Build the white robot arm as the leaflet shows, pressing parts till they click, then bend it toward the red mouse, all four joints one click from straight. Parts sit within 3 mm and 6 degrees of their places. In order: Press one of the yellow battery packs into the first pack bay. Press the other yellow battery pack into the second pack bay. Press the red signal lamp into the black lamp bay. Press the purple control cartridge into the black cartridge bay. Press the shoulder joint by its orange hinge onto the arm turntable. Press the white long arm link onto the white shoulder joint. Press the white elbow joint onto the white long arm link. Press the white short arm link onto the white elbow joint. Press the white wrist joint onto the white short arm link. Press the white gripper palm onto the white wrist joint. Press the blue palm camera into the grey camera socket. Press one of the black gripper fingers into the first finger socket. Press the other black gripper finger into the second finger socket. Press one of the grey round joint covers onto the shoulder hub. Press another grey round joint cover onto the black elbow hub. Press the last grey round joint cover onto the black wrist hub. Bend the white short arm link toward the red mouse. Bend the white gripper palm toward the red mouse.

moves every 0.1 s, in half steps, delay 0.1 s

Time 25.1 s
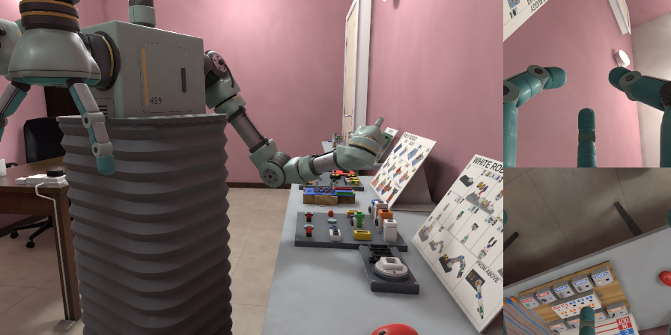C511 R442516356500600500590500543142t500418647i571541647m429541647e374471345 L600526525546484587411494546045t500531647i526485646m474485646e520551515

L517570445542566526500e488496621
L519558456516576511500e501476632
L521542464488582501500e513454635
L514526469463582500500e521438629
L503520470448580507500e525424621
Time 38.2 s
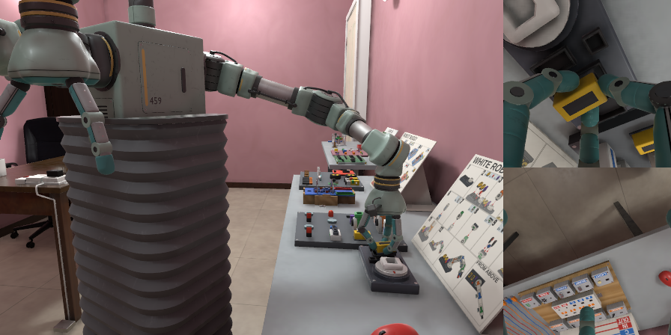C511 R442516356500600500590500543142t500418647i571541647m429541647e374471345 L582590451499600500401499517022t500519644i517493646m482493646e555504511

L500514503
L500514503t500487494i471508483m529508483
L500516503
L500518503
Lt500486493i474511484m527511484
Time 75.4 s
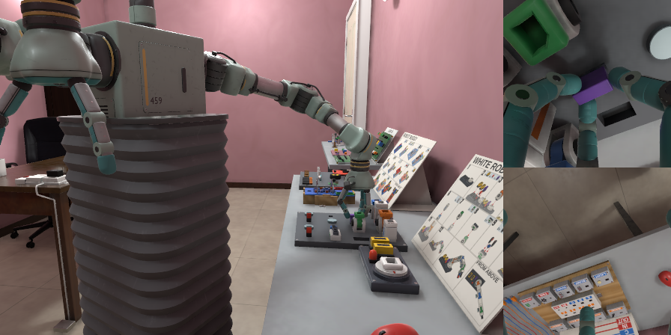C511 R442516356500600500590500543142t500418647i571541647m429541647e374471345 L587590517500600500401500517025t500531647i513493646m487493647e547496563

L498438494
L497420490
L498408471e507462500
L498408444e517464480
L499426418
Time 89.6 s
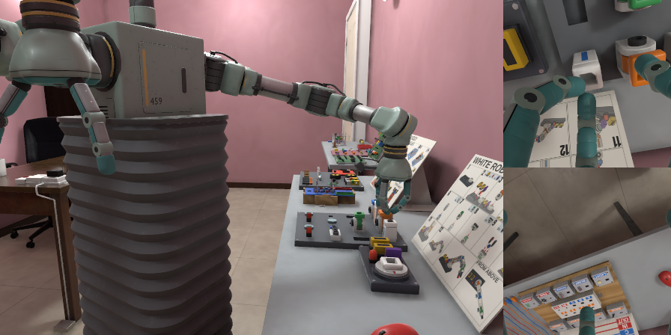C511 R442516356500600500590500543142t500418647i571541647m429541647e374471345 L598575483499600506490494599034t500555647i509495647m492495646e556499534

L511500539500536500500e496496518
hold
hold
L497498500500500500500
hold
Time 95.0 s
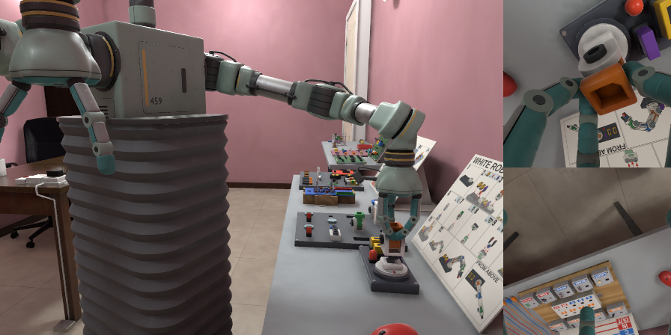C511 R442516356500600500590500543142t500418647i571541647m429541647e374471345 L578571425499600495517505598019t500542646i505499647m495499647e553499493

L498502501497502502500
L500504503
L501504504498500501500
L500504503
L498504501
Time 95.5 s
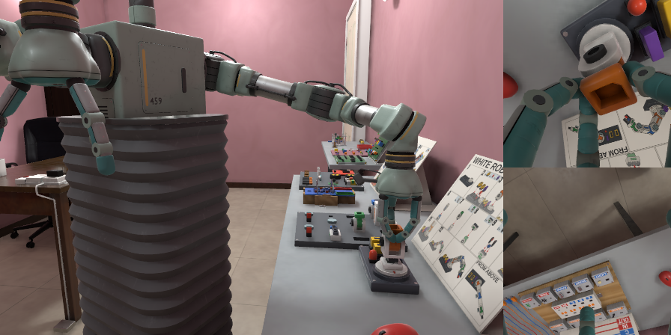C511 R442516356500600500590500543142t500418647i571541647m429541647e374471345 L578572425498600494517507598019t500542646i505499647m495499647e553500493

L498504501
L498506504
L498506504
L498508504
L500508503
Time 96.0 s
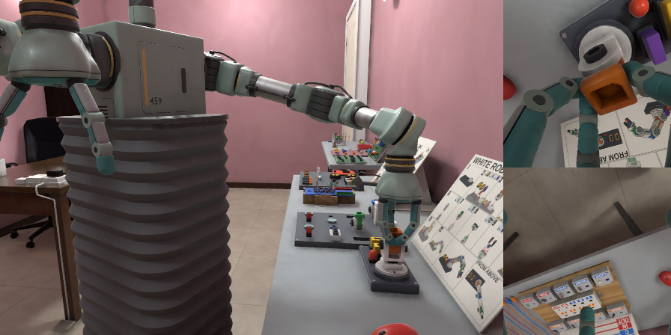C511 R442516356500600500590500543142t500418647i571541647m429541647e374471345 L578574425498600494517507598019t500542646i505499647m495499647e553501493

L500508503
hold
hold
L498502504t500481495i474513480m526513480
L498506504t500474491i467517470m533517470
L499510506t500473491i466517469m533518469
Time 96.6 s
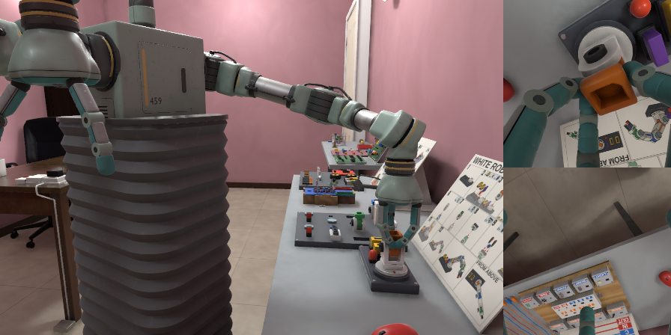C511 R442516356500600500590500543142t500418647i571541647m429541647e374471345 L578575425498600494517507598019t500542646i505499647m495499647e552502492

L499512506t500472491i465518468m535518468
L499516506
L499520506i465519468
L499522506
L498522504
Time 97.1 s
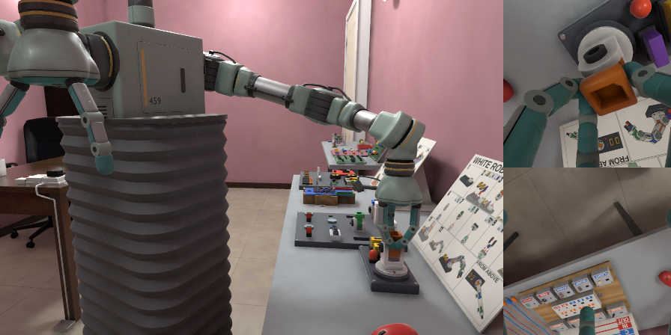C511 R442516356500600500590500543142t500418647i571541647m429541647e374471345 L578576425498600493517507598018t500542646i505499647m496499647e552503492

L498524504
L498526504
hold
L499524506
L499516506
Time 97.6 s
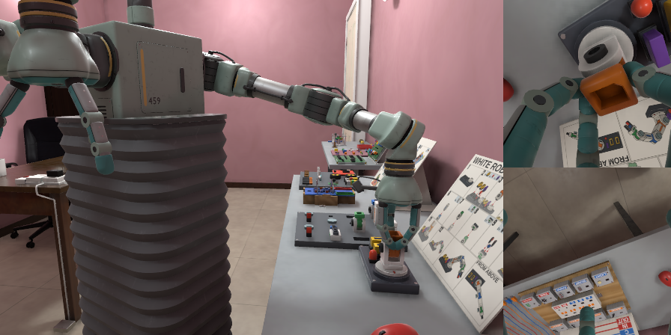C511 R442516356500600500590500543142t500418647i571541647m429541647e375471345 L578576425498600493517507598018t500542646i505499647m496499647e552503491

L499508506
L499500506
L498494504
L498494504
L498494504
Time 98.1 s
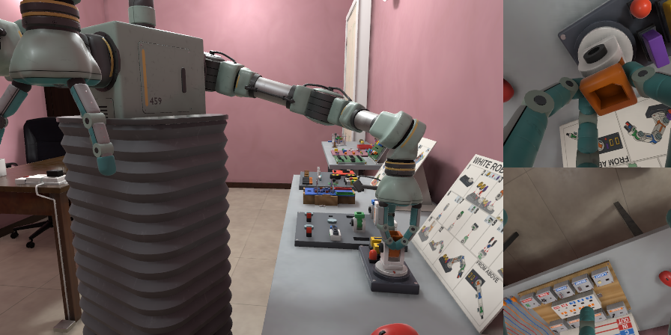C511 R442516356500600500590500543142t500418647i571541647m429541647e375471345 L578576425498600494517507598018t500542646i505499647m496499647e552503492

hold
hold
hold
Lt500519500i496501496m504501496
Lt500527499i507495500m493495500
Lt500527498
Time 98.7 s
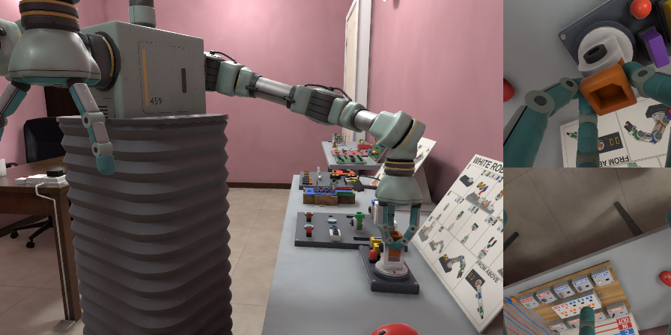C511 R442516356500600500590500543142t500418647i571541647m429541647e374471345 L578576425498600493517507598020t500543646i505499647m495499647e552503493

Lt500511499i507494500m493494500
Lt500494501i507495499m493495499
Lt500489502i507495499m493496499
Li509495500m491495500
Lm493496501
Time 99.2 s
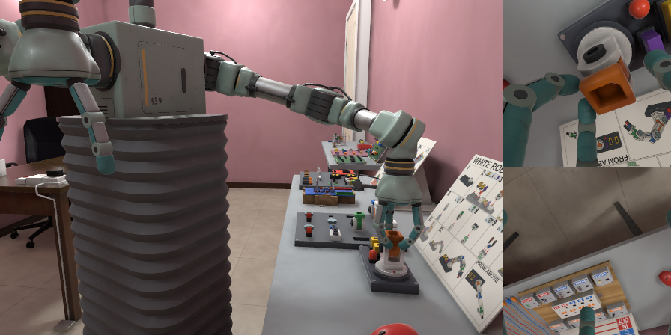C511 R442516356500600500590500543142t500418647i571541647m429541647e374471345 L578575425498600494517507598047t500563646i514492646m487492646e552503493

Lt500498500
hold
hold
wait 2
L499498506
hold
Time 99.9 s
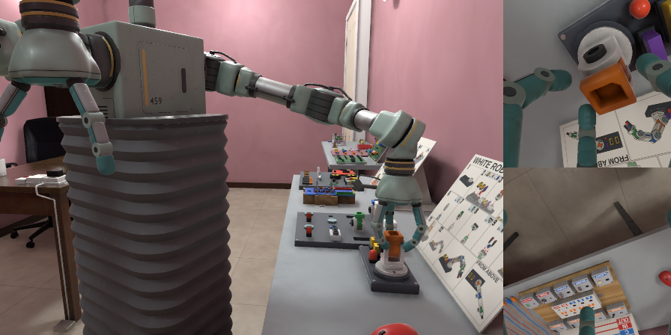C511 R442516356500600500590500543142t500418647i571541647m429541647e374471345 L578575425498600494517507598054t500556646i521488646m479488647e552503493

hold
hold
L499468506
L501438512
L510412533500500500500
L515414556503500500500
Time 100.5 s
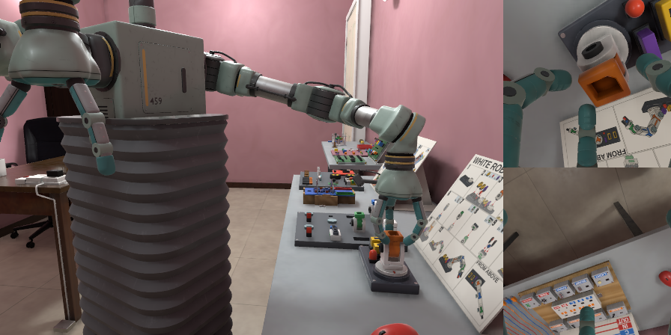C511 R442516356500600500590500543142t500418647i571541647m429541647e374471345 L578571426498600494517507598054t500556646i521488646m479488647e554500495

L522430583
L527454600503500500500
L532478610
L534494612503500500500
L532506613
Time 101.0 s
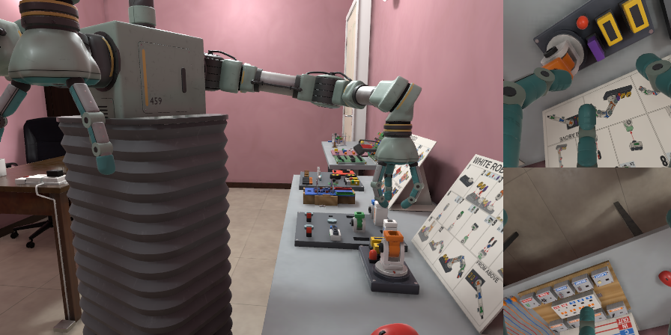C511 R442516356500600500590500543142t500418647i571541647m429541647e374471345 L584557444499600495517505598054t500556646i521488646m479488647e559492513

L532514613
L532520613502500499500
L531524612
L531526609503500498500
L531526609
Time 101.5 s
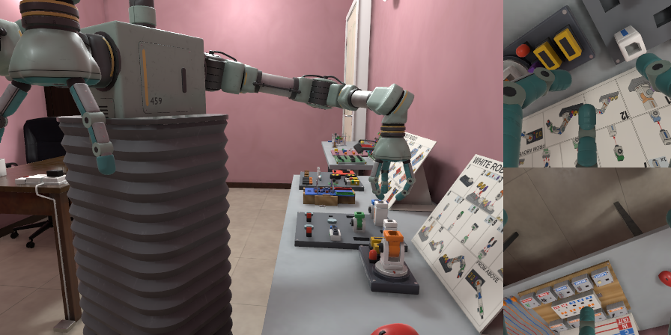C511 R442516356500600500590500543142t500418647i571541647m429541647e374471345 L592561470499600496517504598054t500556646i521488646m479488647e558493533

L531526609
L531528612503500500500
L531530609
L529534603502500499500
L523540585502500499500e488508527
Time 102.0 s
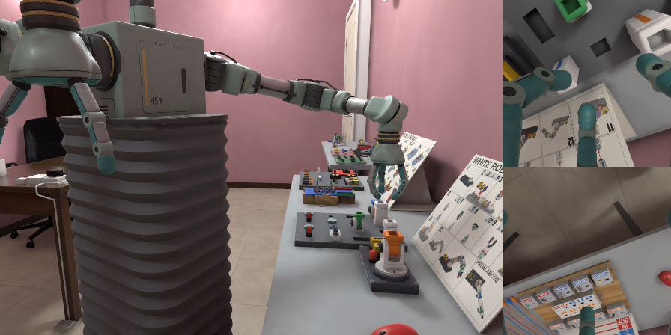C511 R442516356500600500590500543142t500418647i571541647m429541647e374471345 L600568496499600498517502598054t500556646i521488646m479488647e554495548

L517542562
L509530536502500499500
hold
hold
L497498500
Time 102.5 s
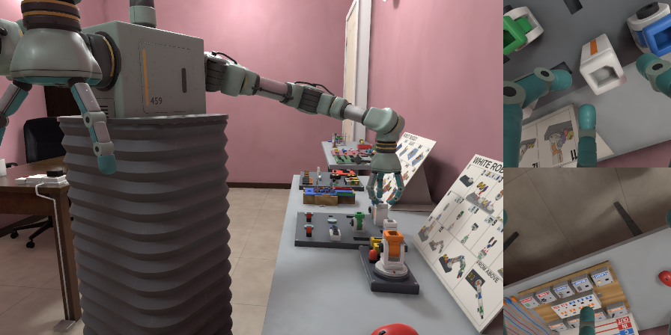C511 R442516356500600500590500543142t500418647i571541647m429541647e374471345 L604576509499600499518501598054t500556646i521488646m479488647e551497552

hold
L497510500502498499500
L496528498
L496542498
L497544500
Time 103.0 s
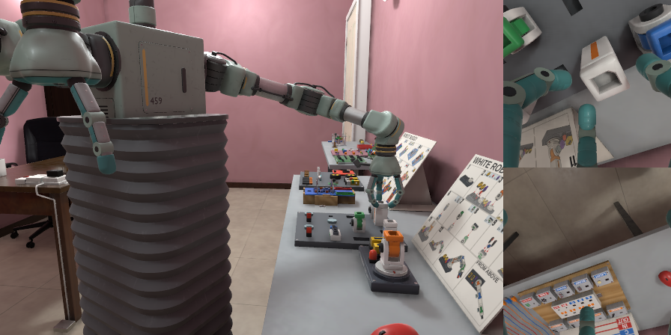C511 R442516356500600500590500543142t500418647i571541647m429541647e374471345 L604579509500600500517500599054t500556646i521488646m479488647e551498552

L497534500
hold
hold
hold
hold
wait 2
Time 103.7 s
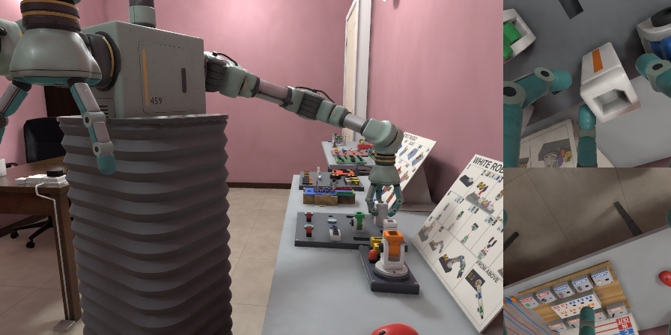C511 R442516356500600500590500543142t500418647i571541647m429541647e374471345 L604585509500600500517500599054t500556646i521488646m479488647e551502550

L499496498
hold
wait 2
Lt500495500i497502500m504502500
Lt500494500i496502500
Lt500494500i496502500m505503500
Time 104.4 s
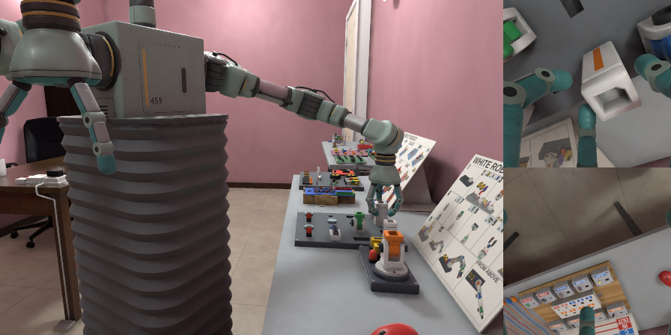C511 R442516356500600500590500543142t500418647i571541647m429541647e374471345 L604585508500600500517500599050t500553646i520489647m480489647e551502549

Lt500495500i496502500m505503500
Lt500495500i496502500m505503500
Lt500495500i496502500m505503500
Lt500495500i496503500m505503500
Lt500495500i496503500m505503500
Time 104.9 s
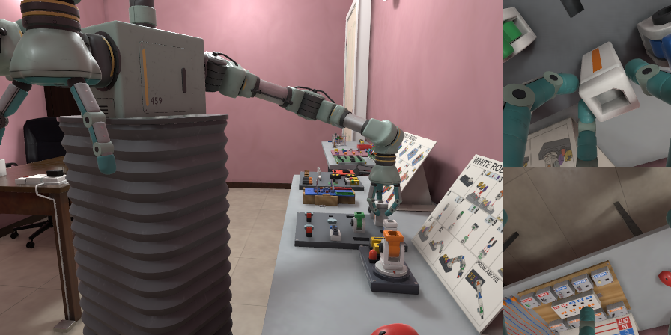C511 R442516356500600500590500543142t500418647i571541647m429541647e374471345 L604585508500600500517500599035t500545646i515492647m487493647e551502549

Lt500495500i496503500m505503500
L498496501t500501500i495502500m505503499
L497484502t500501500i499500500m506504499
L497470502t500496500i496503498m505504497
L498450501t500488498i489506493m511508492
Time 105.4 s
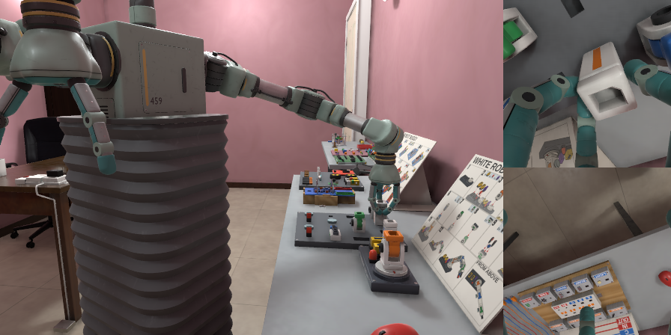C511 R442516356500600500590500543142t500418647i571541647m429541647e374471345 L604584508500600500517500599027t500545647i510494647m493495647e551502550

L498438497t500481496i483510488m517511487
L492426479t500480495i482510487m518512486
L485422456
L475428426
L468442404
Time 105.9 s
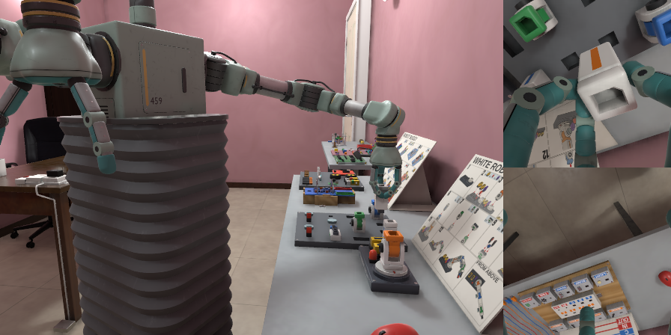C511 R442516356500600500590500543142t500418647i571541647m429541647e374471345 L602568503500600500516500599022t500542647i507496645m496495646e552495552

L465458389
L465466386
L464470385
L462472386
L464472385
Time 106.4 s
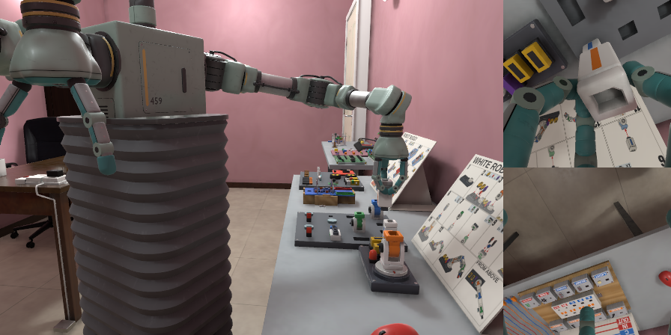C511 R442516356500600500590500543142t500418647i571541647m429541647e374471345 L594560477500600500517500599022t500542646i507496645m496495646e557492539

L465472386
L464472385
L462472386
L462472386
L464472387
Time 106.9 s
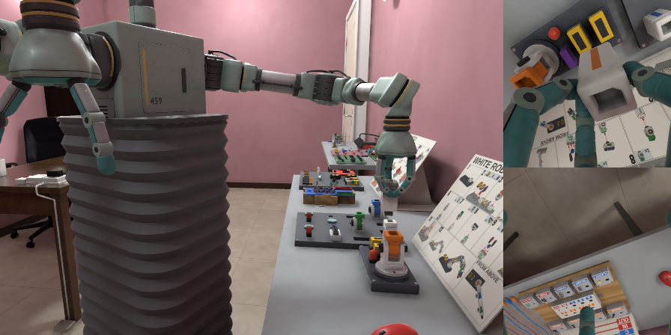C511 R442516356500600500590500543142t500418647i571541647m429541647e374471345 L586554450500600500516500599022t500542646i507496645m496495646e559490517

L466476391m516513488
L467484400
L475498424
L482512449
L490512477
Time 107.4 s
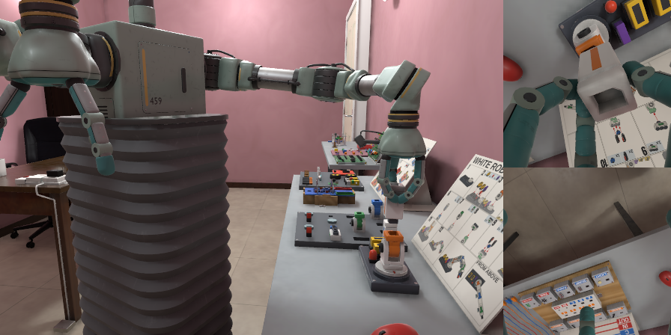C511 R442516355500600500590500543142t500418647i571541647m429541647e374471345 L579551426500600501517499599022t500542646i507496645m496495646e556488494

hold
hold
hold
hold
hold
hold
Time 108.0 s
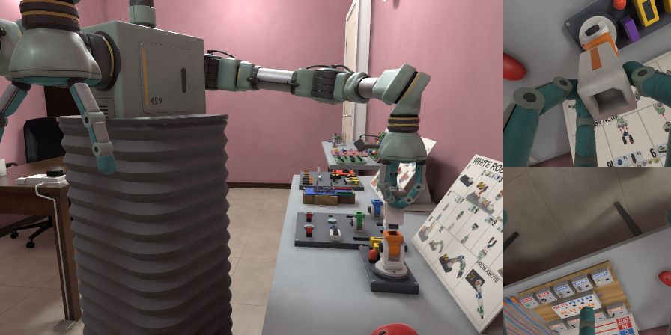C511 R442516356500600500590500543142t500418647i571541647m429541647e374471345 L578552424500600500517500599022t500542646i507496645m496495646e555489491

L501498504
hold
hold
L498496504
hold
hold
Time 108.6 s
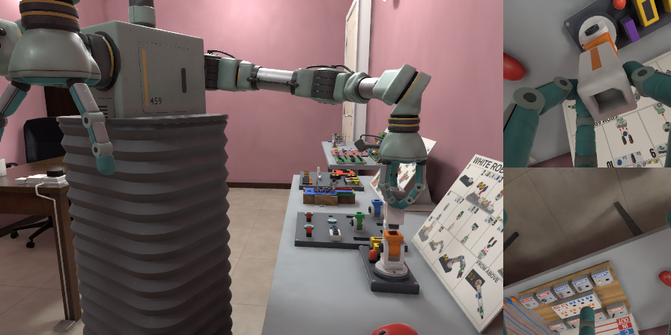C511 R442516356500600500590500543142t500418647i571541647m429541647e374471345 L578553424500600500517500599022t500542646i507496645m496495646e555489491

L502504506502490499500
L506510508503482498500
L505512506502484499500
L502510506
L501506504
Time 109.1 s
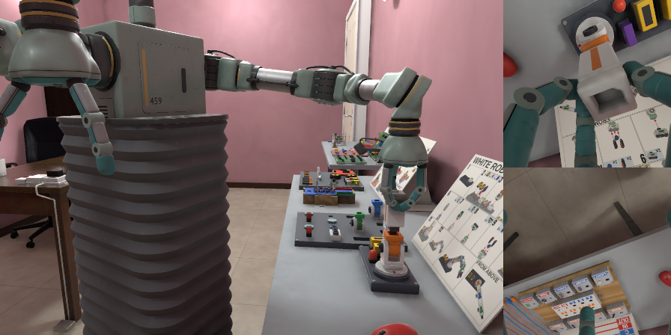C511 R442516356500600500590500543142t500418647i571541647m429541647e374471345 L579555425501600501508499600022t500542646i507496645m496495646e555489490

L501504504
L500504503
L497504502
L497506502
L498506504
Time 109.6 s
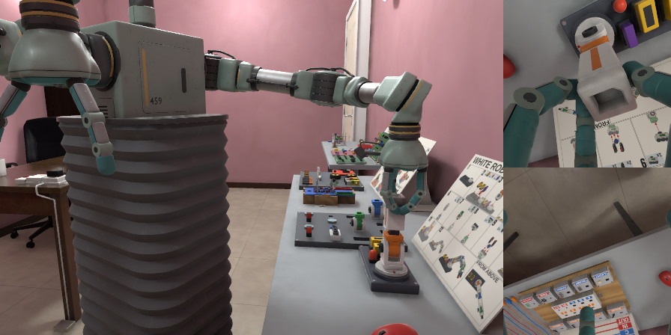C511 R442516356500600500590500543142t500418647i571541647m429541647e374471345 L579556425501600501508499600022t500542646i507496645m496495646e554491491

L500508503
L500508503
L498508504
L498508504
hold
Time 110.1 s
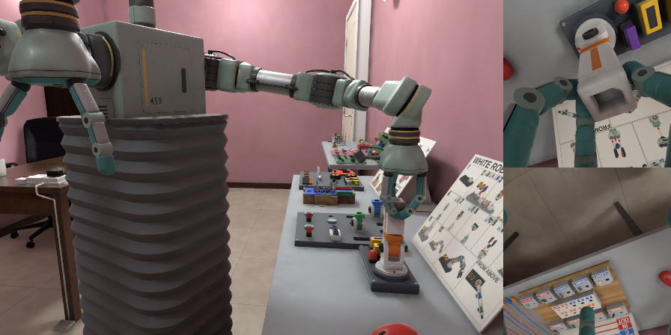C511 R442516356500600500590500543142t500418647i571541647m429541647e374471345 L579559425501600501508499600022t500542646i507496645m496495646e554492490

hold
L498504504t500478494i480512485m519514484
L499506506t500471490i473516477m526518476
L499510506t500470490i473516476m527519475
L499514506i472516476m527519475
L498516504t500470490m529519473e497502492
L498520504e496508491
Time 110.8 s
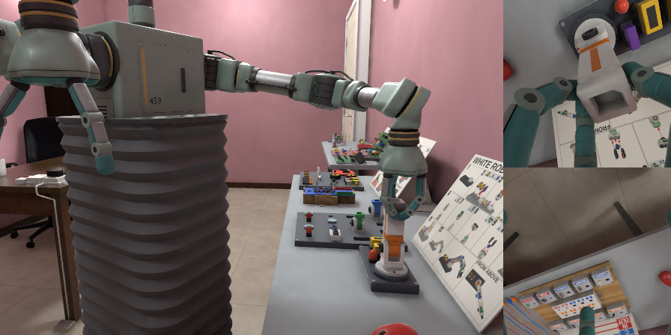C511 R442516356500600500590500543142t500418647i571541647m429541647e374471345 L579559425501600501508499600021t500541646i506496644m496495645e554493490

L498522504e496512491
L499524506
L498524504m528519473
hold
L498524504
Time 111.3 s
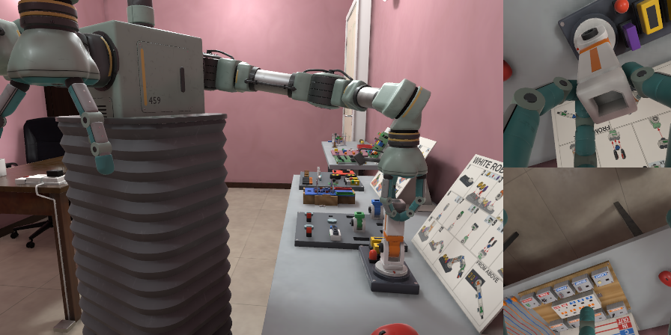C511 R442516356500600500590500543142t500418647i571541647m429541647e374471345 L580560425501600502508498600020t500541646i506496644m496495645e554492489

hold
L498516504
L498508504
L498500504
L498494504
L498492504
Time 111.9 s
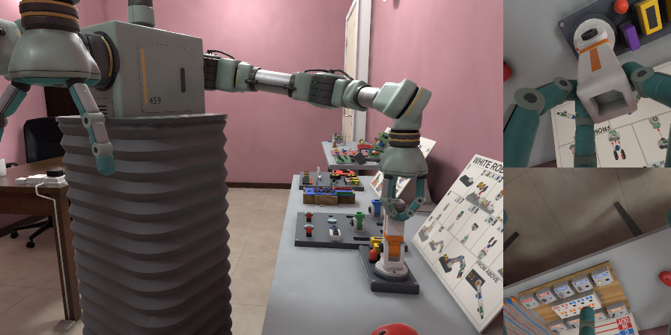C511 R442516356500600500590500543142t500418647i571541647m429541647e375471345 L580560425501600502508498600021t500541646i506496644m496495645e554492489

hold
L498494504
hold
hold
Lt500515500i505498500m497501498
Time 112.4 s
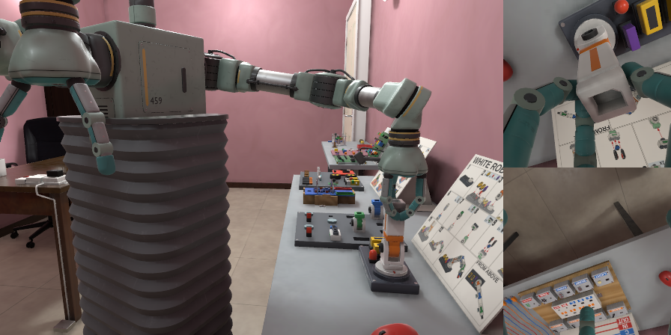C511 R442516356500600500590500543142t500418647i571541647m429541647e374471345 L579560425501600501508499600021t500541646i506495644m496495645e554492490

Lt500523499i509496501m492498500
Lt500525498i509495501m492498500
Lt500510499i511494502m490498500
Lt500493501m490499500
Lt500487501m489499500
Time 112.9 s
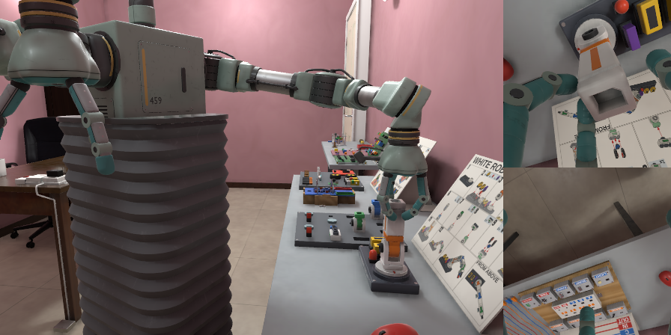C511 R442516356500600500590500543142t500418647i571541647m429541647e374471345 L579559425501600501508499600049t500563645i517490646m487492645e554492490

Lt500490501m488497501
Lt500495500m491495502
Lt500499500m499497502
Lm504499501
hold
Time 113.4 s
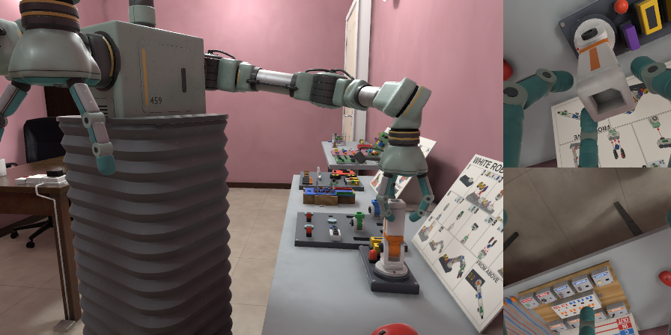C511 R442516356500600500590500543142t500418647i571541647m429541647e374471345 L579559425501600501508499600052t500551646i520488646m476488647e554492490

hold
Lt500501500
L498480504m501500500
L498448504
L502412509
L502388516500502500500
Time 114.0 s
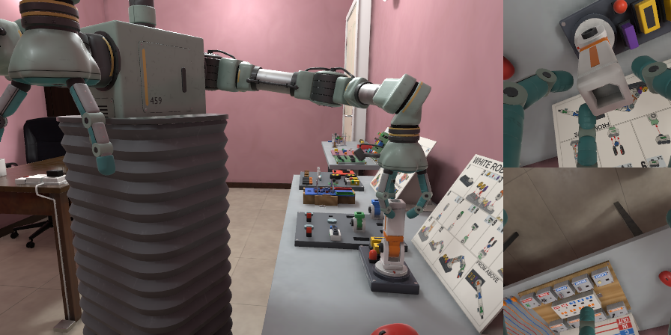C511 R442516356500600500590500543142t500418647i571541647m429541647e374471345 L579556425501600501508499600049t500552646i520489646m480489646e555490491

L504380529498502501500
L509382543498502501500
L516398565498502501500
L523422588498502501500
L528454608498502501500
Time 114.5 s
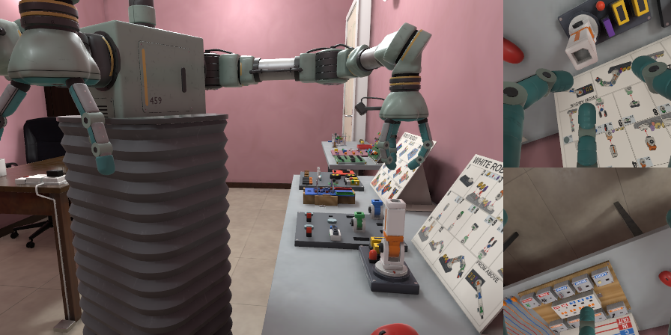C511 R442516356500600500590500543142t500418647i571541647m429541647e374471345 L581530432501600500510500600049t500552646i520489646m480489646e558474500

L530486617498502501500
L530514620498504501500
L528534618
L529546616
L527554610498502501500
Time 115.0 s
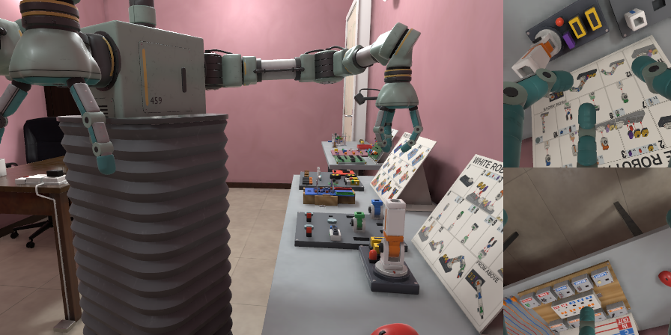C511 R442516356500600500590500543142t500418647i571541647m429541647e374471345 L588528458500600498512501599049t500552646i520489646m480489646e560474524

L527560607
L526564605498502501500
L526566605
L525568604500502500500
L526568602499502498500
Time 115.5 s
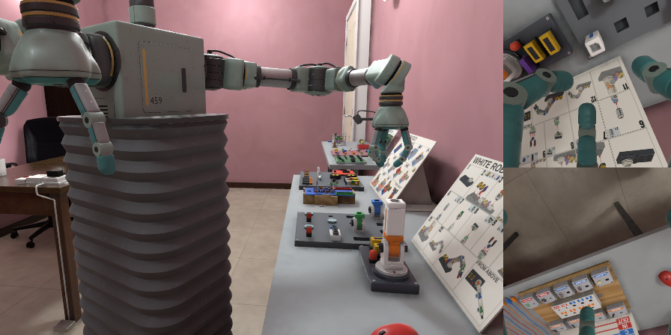C511 R442516356500600500590500543142t500418647i571541647m429541647e374471345 L595542483499600497513503599049t500552646i520489646m480489646e557483544

L525566601497502500500
L526566602497502500500
L525566604
L524568602499502498500
L524570599499502498500
